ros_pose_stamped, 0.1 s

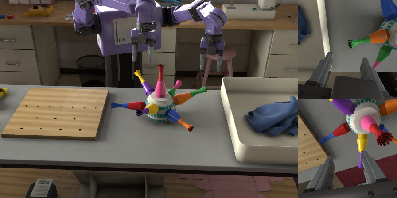R 579 -75 295, 14 -11 -98, 53 85 -2, 56. L 654 204 255, 0 0 -100, -51 -86 0, 58. Base. Camera 1866 -440 940, -81 25 -53, 29 96 0
right_pose: {position: {x: 0.5791, y: -0.0745, z: 0.2950}, orientation: {x: 0.271, y: 0.958, z: -0.034, w: 0.084}}
right_gripper: {position: 0.0555}
left_pose: {position: {x: 0.6537, y: 0.2037, z: 0.2551}, orientation: {x: 0.965, y: -0.262, z: -0.001, w: 0.001}}
left_gripper: {position: 0.0584}
base: {forward: 0.0000, left: 0.0000, turn_left: 0.000}

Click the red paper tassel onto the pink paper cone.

right_pose: {position: {x: 0.5741, y: -0.1230, z: 0.2862}, orientation: {x: 0.271, y: 0.958, z: -0.035, w: 0.082}}
left_pose: {position: {x: 0.6540, y: 0.2042, z: 0.2549}, orientation: {x: 0.965, y: -0.262, z: -0.001, w: 0.001}}
